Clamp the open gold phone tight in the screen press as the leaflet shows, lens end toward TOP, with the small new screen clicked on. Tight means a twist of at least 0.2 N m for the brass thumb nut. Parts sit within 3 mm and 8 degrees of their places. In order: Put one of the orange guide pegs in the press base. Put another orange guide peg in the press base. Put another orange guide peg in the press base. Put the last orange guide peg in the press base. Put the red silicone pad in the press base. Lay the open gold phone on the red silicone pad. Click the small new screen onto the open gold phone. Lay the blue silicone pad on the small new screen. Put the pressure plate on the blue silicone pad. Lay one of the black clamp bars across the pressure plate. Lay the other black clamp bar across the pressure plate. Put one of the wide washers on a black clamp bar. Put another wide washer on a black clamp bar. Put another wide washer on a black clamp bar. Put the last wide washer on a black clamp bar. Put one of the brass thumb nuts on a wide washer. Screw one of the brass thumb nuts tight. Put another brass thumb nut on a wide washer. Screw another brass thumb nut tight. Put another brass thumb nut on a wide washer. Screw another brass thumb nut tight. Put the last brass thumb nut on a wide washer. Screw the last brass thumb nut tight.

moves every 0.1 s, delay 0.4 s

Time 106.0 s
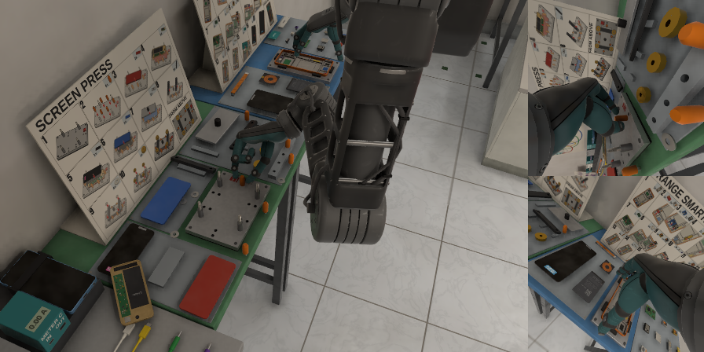C547 R542679527500600500402500521096t515488623i521606624m504606625r487607622e635597478 L494694427468570437591506460008t515469624i515436626m507456568r490459561e535638359

L510480478520505487500m500500501r500500501e507481445
L514489470526507484500e502468429
L515493469528507483500
L515496469529507481500
L515499470528507482500
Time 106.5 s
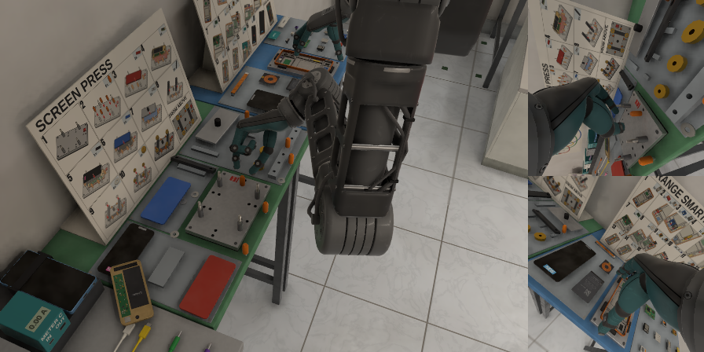C547 R542679528500600500402500521096t515488623i521606624m504606625r487607622e635597478 L496683424471578444591504458011t515472624i515435626m506457573r490460565e536636353

L512507476521505486500
L508515485513503491500
L504516494507501496500
L501510498
L500505499
